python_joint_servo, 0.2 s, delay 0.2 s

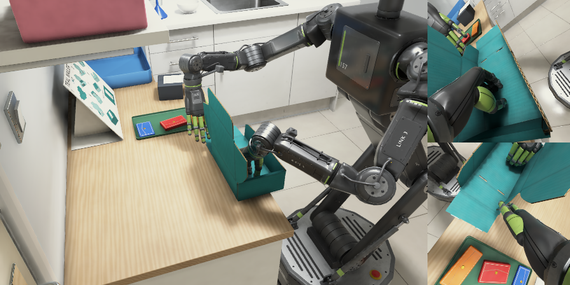R joints 51 33 -38 75 61 -100 -64, 520 -279 873, -2 -43 -90, 3 90 -43, 29, tips 55 104 74, 26 143 97, 4 153 103, -18 145 98, -40 121 88. L joints 39 22 -51 95 59 -76 -31, 432 25 820, -1 10 -99, -15 98 10, 25, tips 15 -28 124, 21 -68 126, 4 -68 126, -13 -66 121, -27 -69 109. Torso joints 436. Base. Camera 802 831 1589, -23 -78 -59, -95 31 -3
right.servo_j([0.889, 0.574, -0.667, 1.309, 1.065, -1.737, -1.114])
right.gripper.move(0.029)
right.move_thumb(0.055, 0.104, 0.074)
right.move_index(0.026, 0.143, 0.097)
right.move_middle(0.004, 0.153, 0.103)
right.move_ring(-0.018, 0.145, 0.098)
right.move_little(-0.040, 0.121, 0.088)
left.servo_j([0.684, 0.389, -0.890, 1.665, 1.038, -1.333, -0.535])
left.gripper.move(0.025)
left.move_thumb(0.015, -0.028, 0.124)
left.move_index(0.021, -0.068, 0.126)
left.move_middle(0.004, -0.068, 0.126)
left.move_ring(-0.013, -0.066, 0.121)
left.move_little(-0.027, -0.069, 0.109)
torso.move(0.436)
base.move(0.000, 0.000, 0.000)

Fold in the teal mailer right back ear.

right.servo_j([0.735, 0.659, -0.608, 1.635, 1.082, -1.773, -0.822])
right.move_index(0.027, 0.143, 0.098)
right.move_middle(0.004, 0.153, 0.102)
right.move_little(-0.040, 0.123, 0.085)
left.servo_j([0.674, 0.387, -0.912, 1.641, 1.017, -1.336, -0.541])
left.gripper.move(0.030)
left.move_index(0.023, -0.078, 0.128)
left.move_middle(0.003, -0.068, 0.126)
